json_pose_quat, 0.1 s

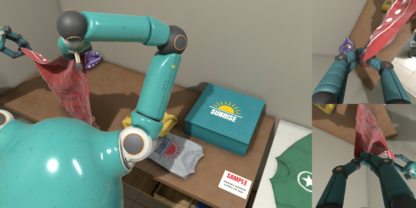R 283 -8 405, 61 31 -73, -46 89 0, 0, tips 0 -6 145, 12 -1 145, -12 5 148. L 393 245 327, 52 -44 -73, -85 -16 -50, 0, tips 0 4 147, 12 -5 148, -12 -5 147. Base. Camera -452 -359 897, 73 9 -68, 13 -99 0
{"right": {"position": [0.283, -0.008, 0.405], "rotation": [0.355, -0.219, 0.905, 0.084], "gripper": 0.000, "thumb": [0.000, -0.006, 0.145], "index": [0.012, -0.001, 0.145], "middle": [-0.012, 0.005, 0.148]}, "left": {"position": [0.393, 0.245, 0.327], "rotation": [0.023, -0.668, 0.647, -0.366], "gripper": 0.000, "thumb": [0.000, 0.004, 0.147], "index": [0.012, -0.005, 0.148], "middle": [-0.012, -0.005, 0.147]}, "base": [0.000, 0.000, 0.000]}

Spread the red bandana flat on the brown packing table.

{"right": {"position": [0.275, -0.013, 0.400], "rotation": [0.344, -0.211, 0.910, 0.092], "thumb": [0.000, 0.007, 0.139], "index": [0.012, -0.006, 0.142], "middle": [-0.012, -0.007, 0.142]}, "left": {"position": [0.387, 0.251, 0.344], "rotation": [0.051, -0.665, 0.656, -0.352], "thumb": [0.000, -0.011, 0.139], "index": [0.012, 0.008, 0.141], "middle": [-0.012, 0.005, 0.142]}}
